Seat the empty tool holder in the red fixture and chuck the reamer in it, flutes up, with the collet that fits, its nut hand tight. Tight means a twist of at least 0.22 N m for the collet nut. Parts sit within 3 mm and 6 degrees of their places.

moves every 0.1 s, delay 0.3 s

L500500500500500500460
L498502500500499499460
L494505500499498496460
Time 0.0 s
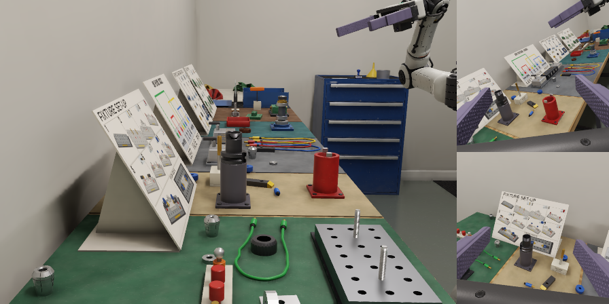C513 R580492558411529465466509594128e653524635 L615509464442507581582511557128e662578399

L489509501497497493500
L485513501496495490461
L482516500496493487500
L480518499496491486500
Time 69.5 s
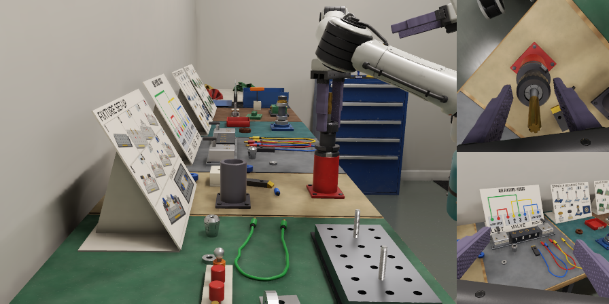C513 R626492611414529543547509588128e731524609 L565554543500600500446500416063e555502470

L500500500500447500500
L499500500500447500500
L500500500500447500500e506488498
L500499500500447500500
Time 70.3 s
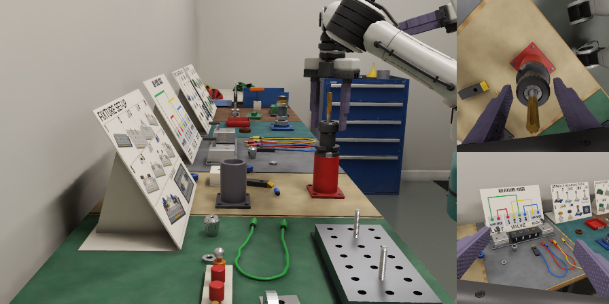C513 R626492611414529543547509588128e731524609 L565554543500600500588500453063e559493468

L500500500500447500500
L500500500499447500500
L500500500499447500500
L500500500500447500500e512485500
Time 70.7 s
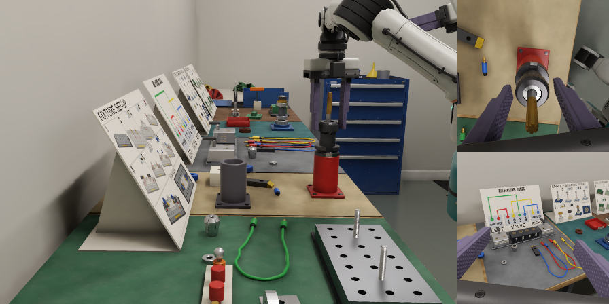C513 R626492611414529543547509588128e731524609 L565554543501600500594499533063e562487468

L500500500500448500500
L500499500500448500500
L500499500499447500500
L500500500499447500500
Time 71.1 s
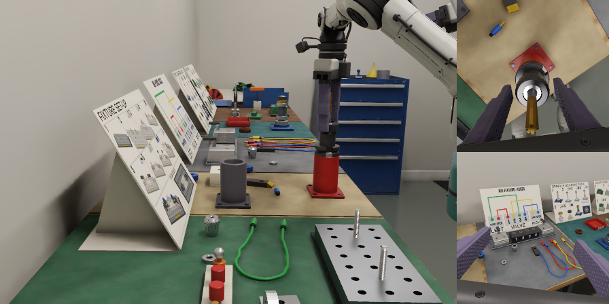C513 R626492611414529543547509588128e731524609 L565554543501600500540499592063e567482468

L500500500500447500500e517486504
L500500500500447500500
L500500500499448500500
L500500500499460500500
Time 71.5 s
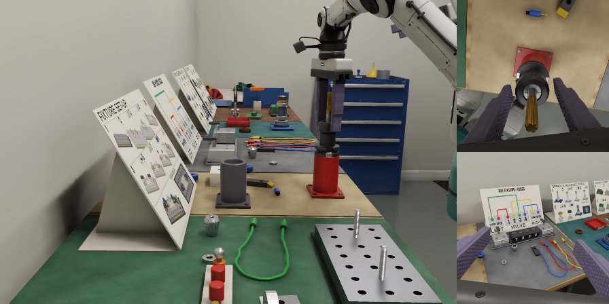C513 R626492611414529543547509588128e731524609 L565554543501600500461500592063e572476469

L500500500500481500500
hold
hold
L500500500500501500460
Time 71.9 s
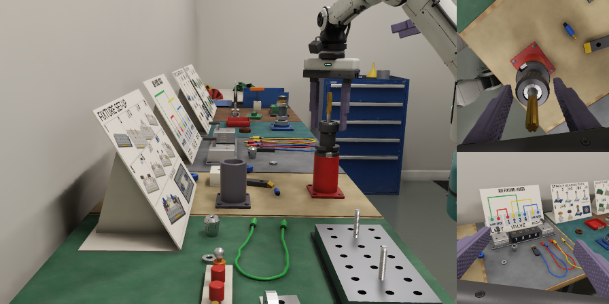C513 R626492611414529543547509588128e731524609 L565554543501600500412501548063e579471471

L500500500500500500460
L500500500500500500460
L500500500500500500460
L500500500500500500490
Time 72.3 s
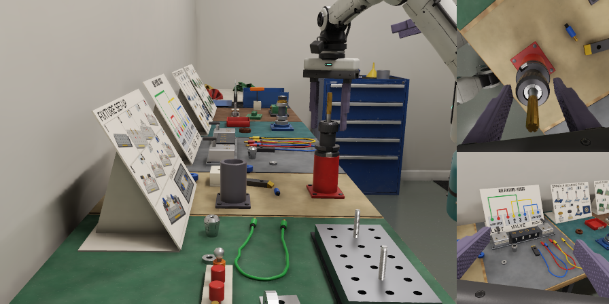C513 R626492611414529543547509588128e731524609 L565554543501600500412501547062e580471471

L500500500500500500490
L500500500500513500490
L500500500500534500500
L500500500500548500500
L500500500501553500500
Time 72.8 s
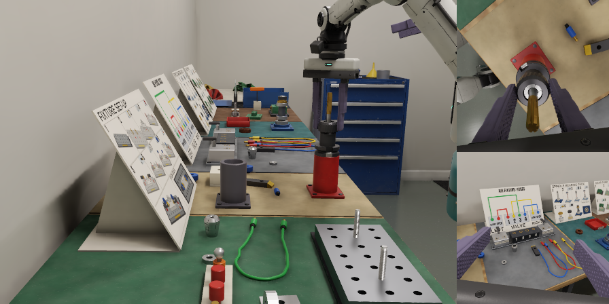C513 R626492611414529543547509588128e731524609 L565554543501600500413501549049e580471471

L500500500501553500500
L500500500501553500500e487511497
L500500501501553500500
L500500501501553500500
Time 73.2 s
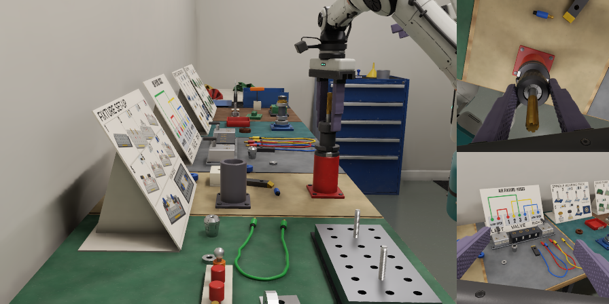C513 R626492611414529543547509588128e731524609 L565554543501600500468501595049e573476469

L500500501501553500500
L500500501501553499500
L500500501501553499500e490512498
L500500501501553499500
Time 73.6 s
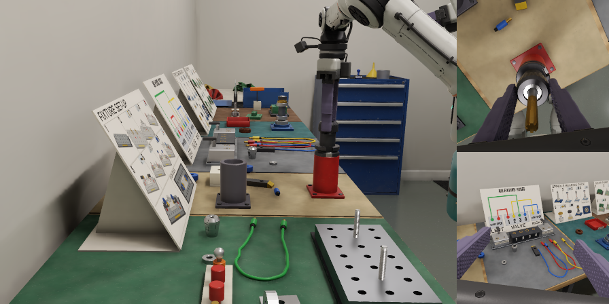C513 R626492611414529543547509588128e731524609 L565554543500600499548500588049e567481469

L500500501501553499500
L500500501501553499500
L500500501501553499500
L501500501501553499500e493510500
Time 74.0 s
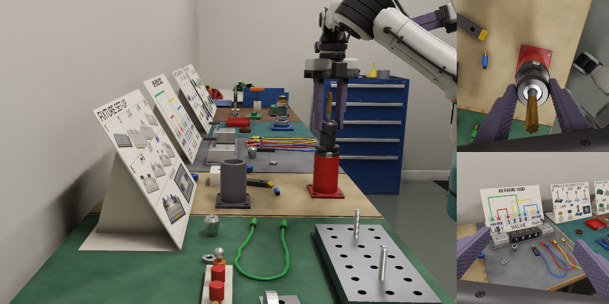C513 R626492611414529543547509588128e731524609 L565554543500600499597500525049e563487468

L501500501501553499500
L501500501500553499500
L501500501500553499500
L501500501500553499500
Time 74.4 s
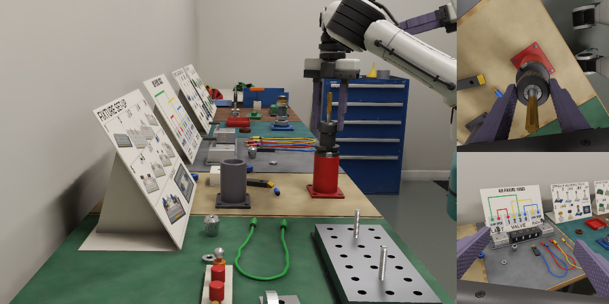C513 R626492611414529543547509588128e731524609 L565554543500600500584500446049e559492468

L501500501500554499500e497509502
L501500501500554499500
L501500501500553500500
L501500501500553500500
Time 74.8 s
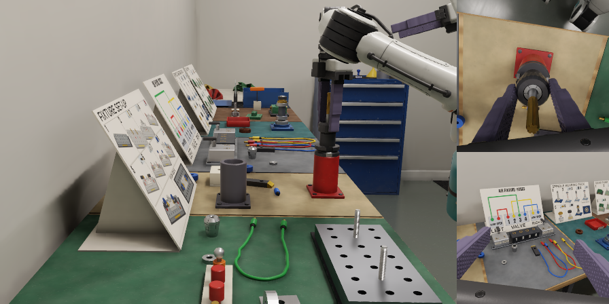C513 R626492611414529543547509588128e731524609 L565554543500600500518500402049e556498469

L501500500500553500500
L501500500500553500500e498506502
L501500500500553500500
L501500500500553500500
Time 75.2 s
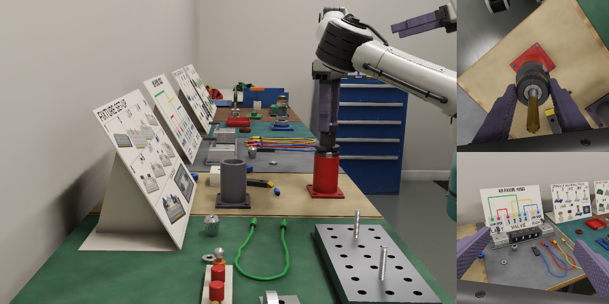C513 R626492611414529543547509588128e731524609 L565554543500600500440500420049e555502470

L501500500500541500500
L501500500500520500500
hold
hold
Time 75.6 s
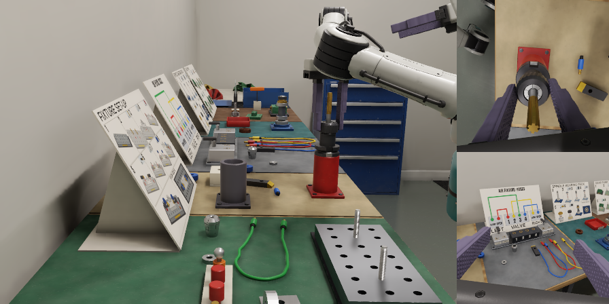C513 R626492611414529543547509588128e731524609 L565555543500600500401500487049e554505471

L500500500500500500515
L500500500500500500514
hold
hold
L500500500500496500500
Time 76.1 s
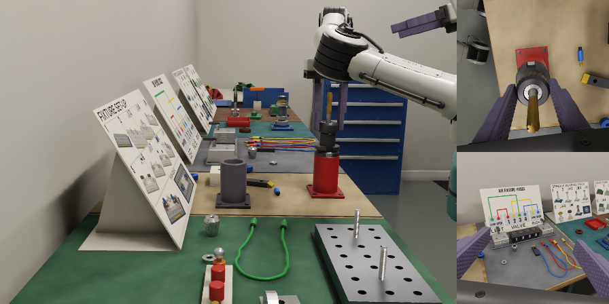C513 R626492611414529543547509588128e731524609 L565555543500600500400500497049e554506472

L500500500500477500500
L500500500500457500500
L500500500500448500500e502490496
L500500500500447500500
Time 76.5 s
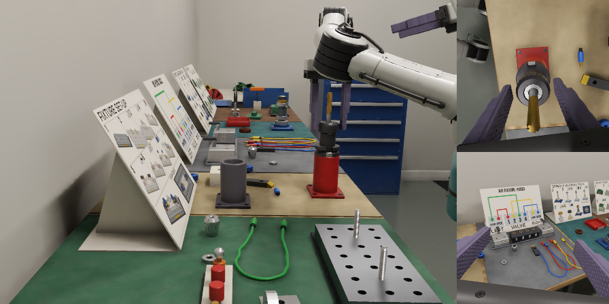C513 R626492611414529543547509588128e731524609 L565555543500600500401500489063e554506472

L500500500500447500500
L500500500500447499500
L500499500500447499500e504489497
L499500500500447500500
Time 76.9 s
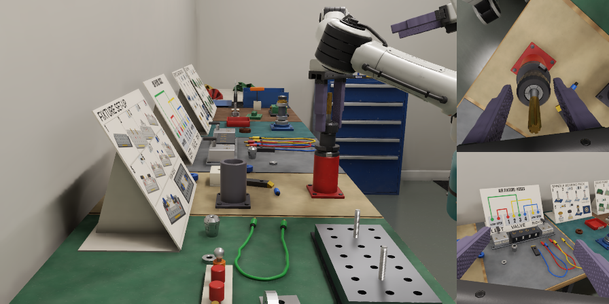C513 R626492611414529543547509588128e731524609 L565555543500600500430500429063e555503470

L500500500500447500500
L500500500500447500500
L500500500500447500500
L501500500500447500500e506488498
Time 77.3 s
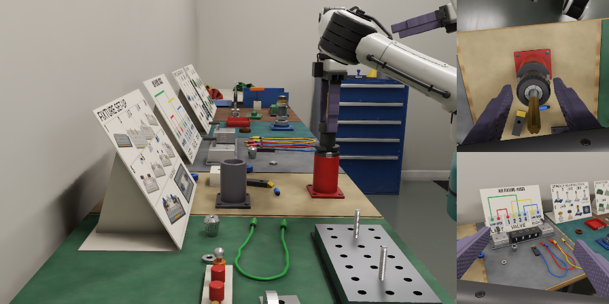C513 R626492611414529543547509588128e731524609 L565555543500600500504500400063e556498469

L500499500500447500500
L500499500500447500500
L500500500500447499500
L500500500500447500500e508487499
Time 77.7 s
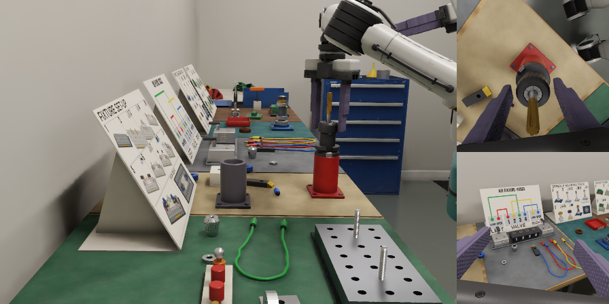C513 R626492611414529543547509588128e731524609 L565555543500600500583500444063e558494469

L500500500500447500500
L500500500500447500500
L500500500499447500500e511486501
L500500500499447500500
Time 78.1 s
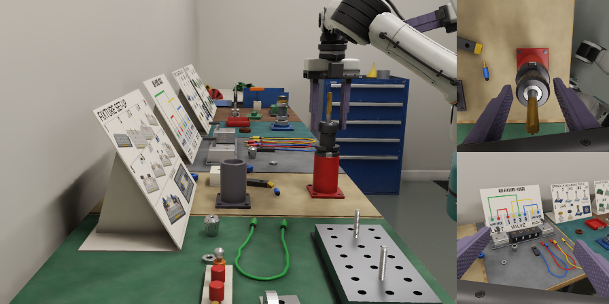C513 R626492611414529543547509588128e731524609 L565554543500600500597500522063e561489468

L500500500500447500500
L500500500500447500500
L500500500500447500500e514486502
L500500500500447500500
